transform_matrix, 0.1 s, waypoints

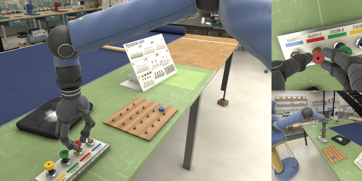R 766 -498 931, 0 0 -100, 44 90 0, 17, tips 0 -20 176, 15 18 178, -15 20 178. Base. Camera 358 16 1422, 31 -85 -43, -94 -35 0
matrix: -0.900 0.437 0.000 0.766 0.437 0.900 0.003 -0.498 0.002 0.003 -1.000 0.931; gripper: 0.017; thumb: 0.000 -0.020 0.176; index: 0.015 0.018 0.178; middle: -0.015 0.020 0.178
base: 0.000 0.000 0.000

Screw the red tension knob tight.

matrix: -0.478 0.879 0.000 0.766 0.879 0.478 0.005 -0.498 0.005 0.002 -1.000 0.930; gripper: 0.003; thumb: 0.000 -0.014 0.174; index: 0.015 0.014 0.176; middle: -0.015 0.013 0.176
base: 0.000 -0.001 0.000
